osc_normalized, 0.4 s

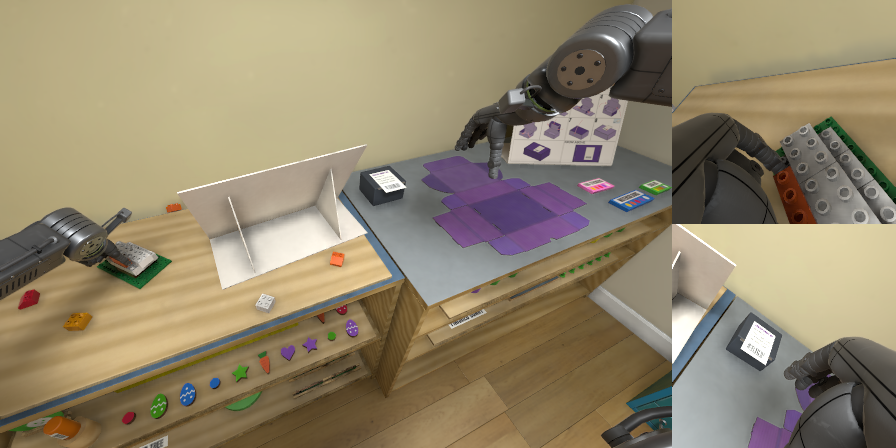R 503 -349 335, 0 0 -100, 100 0 0, 81, tips 13 -10 103, 18 89 104, 3 90 105, -11 90 102, -24 88 86. L 641 410 79, 18 -13 -97, -57 -82 1, 28, tips 13 -12 104, 13 -67 105, 5 -38 53, -9 -35 47, -18 -35 43. Base. Head -12 43. Camera 135 -17 569, 72 -15 -68, -20 -98 0

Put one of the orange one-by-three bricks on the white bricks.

[-0.002, -0.002, 0.001, 0.000, 0.000, 0.000, -1.00, 0.000, 0.000, 0.000, 0.000, 0.000, 0.000, 0.000, 0.000, 0.000, 0.000, 0.000, 0.000, 0.000, 0.000, 0.000, -0.008, 0.002, -0.059, 0.000, 0.000, 0.000, 0.68, 0.007, -0.021, -0.006, -0.002, 0.014, -0.006, 0.000, 0.000, 0.000, 0.000, 0.000, 0.000, -0.004, -0.011, -0.005, 0.000, 0.000, 0.000, 0.000, 0.000]
